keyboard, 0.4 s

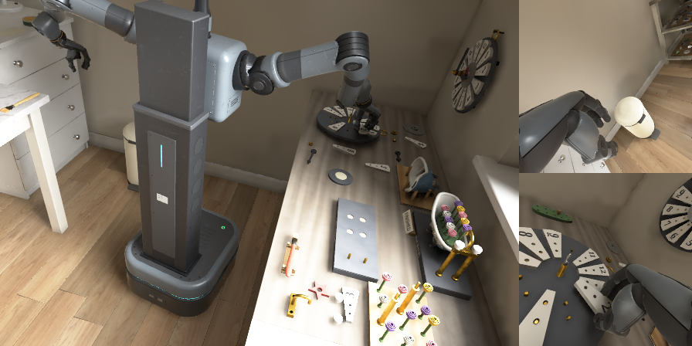R 542 701 1333, 1 100 0, 91 -1 41, 32, tips 17 23 123, 26 71 124, 6 71 124, -14 43 56. L -699 708 1556, 0 100 1, -55 1 -84, 36, tips 17 -21 124, 26 -73 124, 6 -73 125, -13 -40 67. Base. Camera 1530, 9 60 80, 99 -15 0

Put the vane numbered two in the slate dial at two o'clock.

R> a1 f4 s1 e1 x15 L> x1
